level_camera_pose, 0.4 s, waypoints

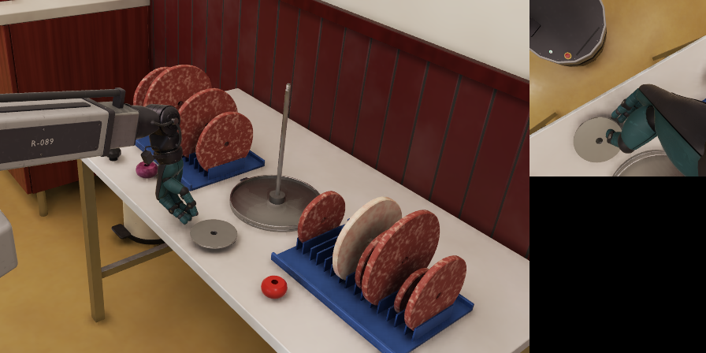R -115 837 1196, 68 62 -39, -53 79 33, 22, tips 15 29 122, 21 66 123, 4 66 123, -12 67 120, -28 68 108. Base. Camera 886, 4 52 86, 100 -7 0
R471709549568562461447579533022t500500500i500500500m500500500r500500500l500500500 B500500500

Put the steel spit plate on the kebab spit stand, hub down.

R470711549569561461446579530022
